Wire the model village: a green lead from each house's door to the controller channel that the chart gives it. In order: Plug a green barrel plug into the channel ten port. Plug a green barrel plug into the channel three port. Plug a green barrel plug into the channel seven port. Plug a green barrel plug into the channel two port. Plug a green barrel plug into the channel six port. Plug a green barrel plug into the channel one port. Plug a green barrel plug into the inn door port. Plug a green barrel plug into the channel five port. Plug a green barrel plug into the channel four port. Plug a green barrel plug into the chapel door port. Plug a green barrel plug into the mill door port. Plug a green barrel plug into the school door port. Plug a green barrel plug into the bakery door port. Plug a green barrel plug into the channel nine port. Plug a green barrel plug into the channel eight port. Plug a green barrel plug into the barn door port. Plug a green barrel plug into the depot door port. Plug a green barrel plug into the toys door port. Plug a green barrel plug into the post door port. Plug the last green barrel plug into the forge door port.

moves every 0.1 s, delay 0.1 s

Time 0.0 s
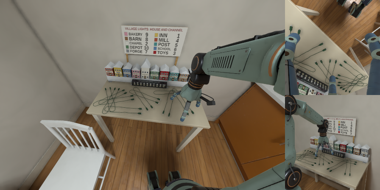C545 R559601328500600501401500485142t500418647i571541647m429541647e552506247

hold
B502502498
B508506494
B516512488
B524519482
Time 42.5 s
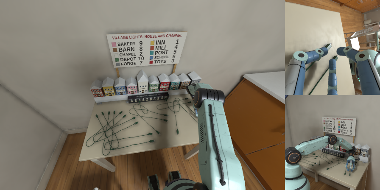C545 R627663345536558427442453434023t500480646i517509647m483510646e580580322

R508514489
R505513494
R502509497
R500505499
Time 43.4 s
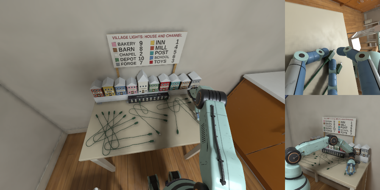C545 R629669342536557426441453435021t500482645i517509647m483510646e582582322

Rt500503501i495498500
Rt500501500i496498499m503498499
Rt500509496i487493493m513493493
Rt500515491i480488486m521488486
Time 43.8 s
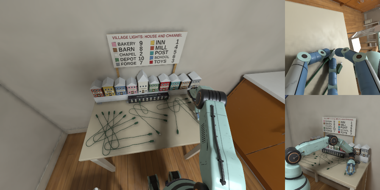C545 R629669342536557426441453435012t500486646i511507646m487508646e582582322

Rt500513493i485491489m516489489
R500500500t500507496i497498498m508491494
Rt500506497i499499500m507490495
Ri499500500
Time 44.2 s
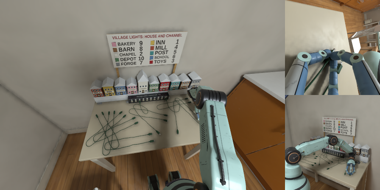C545 R629669342536557426441453435003t500488645i503502641m490508645e582582322

Rm507490495
Ri499500500
R500499500m506490495
R500494501
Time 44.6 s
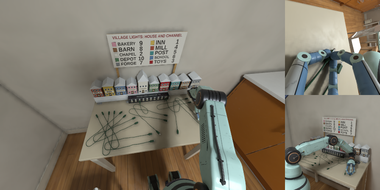C545 R629669342536557426441453435004t500487645i503502641m490508645e582582322

R499489502
R498483502t500506497i501501500m505490495
R498480502
R499487502
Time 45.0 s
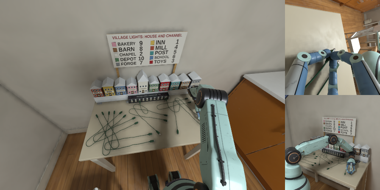C545 R628663342536557426441453434004t500487645i504502641m489507645e581577321

R500496501t500504498i502501501m501493498
Rt500505498m502493498
hold
Rm504493497
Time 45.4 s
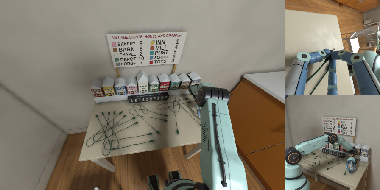C545 R628661343536557426441453435006t500486645i505503642m488507646e581577321

R499498500t500507497i497498499m507491495
R497492500501500500500t500508496i495497497m509490494
R494486501504501499500
R488483503510503495500t500509496m510490494
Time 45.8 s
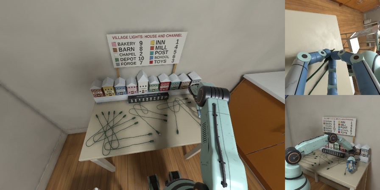C545 R627659343536558427441454434003t500487645i502501641m488506646e580573320

R483482504516505491500
R480485504520509490500t500511495i497498498m511489492
R480489505523512490500t500513493i494496496m514487490
R480491505525513490500t500515492i491495494m517485488
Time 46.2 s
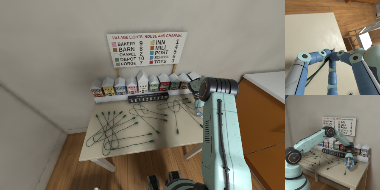C545 R620653345538570440429480432002t500487645i501501640m488507646e574555315

R479492505525514491500t500517490i489494492m519484485
R479493505524516493500t500520488i487493490m522483482
R480495505523517495500t500521487i486492489m523482481
R480495505523518496500
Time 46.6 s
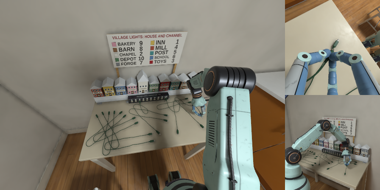C545 R611650348536584460415512449001t500488645i500500640m489506645e569541307

R478496505523519497500i487492489
R479496505522519499500
R479497506522520500500t500518489i489493491m520483484
R479498506522520501500t500520487i487492489m522482481
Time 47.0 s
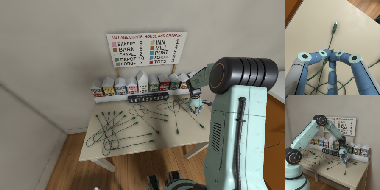C545 R601648351531593481406528482001t500488645i500500640m489506645e565531298

R479498506521520502500t500519489i489493491m520483484
R479498506520521504500t500520488i487492489m522482482
R478499506519522505500m522481481
R479500506519522506500
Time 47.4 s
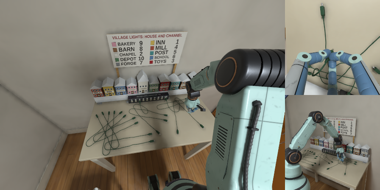C545 R592648354525597503405524521001t500488645i500500640m489506645e561525292

R478500506519522508500t500518489i489493491m520483484
R478500506518522509500t500520488i487492489m522481482
R478501507517522510500
R479501507516522511500i488492489
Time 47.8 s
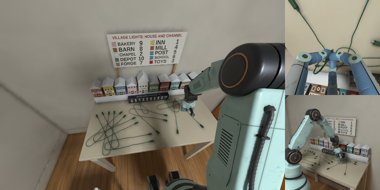C545 R582648358518596523417502556001t500488645i500500640m489506645e559522287

R478501507515522512500t500518490i490493492m519483485
R478502508515522513500t500516491i493494494m516484487
R478503508515522514500t500515492i494495495m515484488
R477503507514521515500t500517490i491494493m518483486
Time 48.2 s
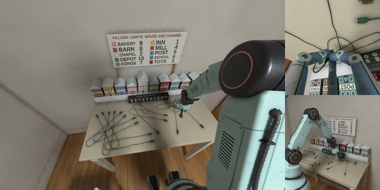C545 R572648361510591540442473577001t500487645i500500640m489506645e557521286

R477503508513521516500t500520488i489492490m520482483
R476504508512521517500t500521487i487491489m522481481
R475505508512520518500
R476505509512519518500
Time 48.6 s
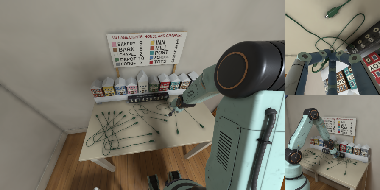C545 R562649365504584554479448582001t500487645i500500640m489506645e555522287

R477506510511519519500
R478506510511518520500
R478506510511518521500
R478507510510518522500
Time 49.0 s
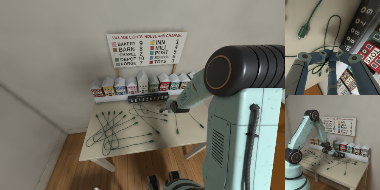C545 R552651370498574567519434573001t500487645i500500640m489506645e552526293

R478508511509517523500
R479509512509516523500
R479510512510516523500
R479511513510515523500
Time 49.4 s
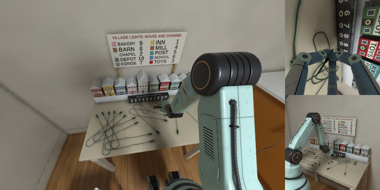C545 R543654375493562578559439554001t500487645i500500640m489506645e547534301

R481512515508512521500
R482516517507509517500
R485518517505505512500
R490515514503502506500
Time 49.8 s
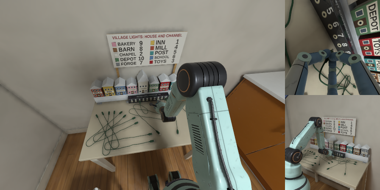C545 R534660382491551586582455536001t500487645i500500640m489506645e543545310

R496510510t500519488i490493491m519482484
R499505504t500516491i494495495m515484488
R500502501i495495496m514484489
hold
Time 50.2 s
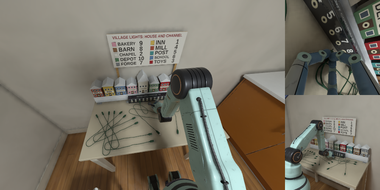C545 R532664386490549587583457534001t500487645i500500640m489506646e542548312

hold
hold
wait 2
R500500506504499500500
R500499512508499501500
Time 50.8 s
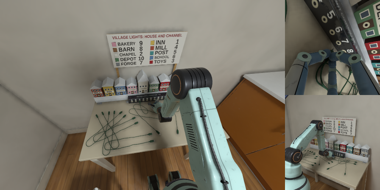C545 R532664387489547588583456534001t500487645i500500640m488506646e542549313

R500500512507499501500
R499500510504499500500
R499500509502500500500
R499500508
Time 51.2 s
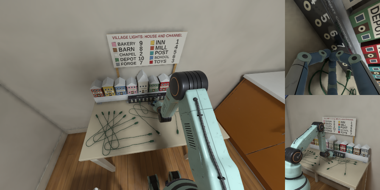C545 R532663392488541591583454531001t500487645i500500640m488506646e542553315

R499500507
R499500507i493497495
R499500508t500517490i492496493m517483486
R499500509t500520488i489495491m520482483
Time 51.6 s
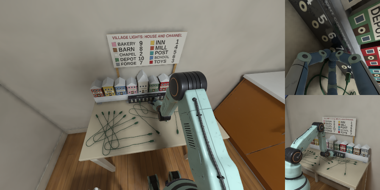C545 R532664394488541591583454531001t500487645i500499639m488506646e542554316

R499501510t500521487i487493490m522481481
R499501510
R499501508
R499501506t500520488i487493489m526486480
